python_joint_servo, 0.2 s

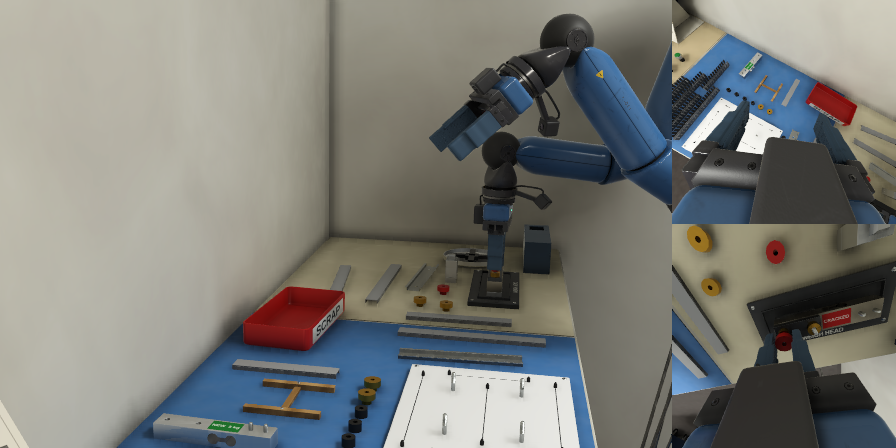R joints -28 11 87 0 -98 26, 456 -17 79, 0 0 -100, 3 -100 0, 24. L joints 26 2 140 0 -93 0, 479 409 362, 68 33 -66, 43 -90 0, 94. Torso joints 830. Base. Camera 268 1574 497, 31 -93 -21, -95 -31 0
right.servo_j([-0.485, 0.190, 1.521, -0.001, -1.708, 0.460])
right.gripper.move(0.024)
left.servo_j([0.450, 0.034, 2.438, 0.000, -1.620, -0.001])
left.gripper.move(0.094)
torso.move(0.830)
base.move(0.000, 0.000, 0.000)

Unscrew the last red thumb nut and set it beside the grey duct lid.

right.servo_j([-0.485, 0.187, 1.524, 0.000, -1.708, -0.046])
right.gripper.move(0.000)
left.servo_j([0.450, 0.034, 2.439, 0.000, -1.621, -0.001])
